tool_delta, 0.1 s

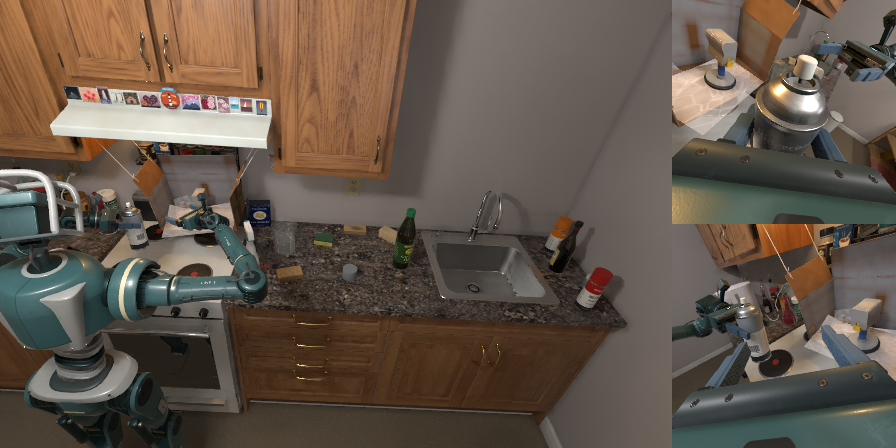R -541 770 1149, -83 18 52, 53 -1 85, 100. L -722 829 1160, 88 27 38, 43 -14 -89, 66. Base. Camera 2058, 4 56 83, 100 -6 0

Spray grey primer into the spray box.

R500500500500500500500 L491485449500500506490
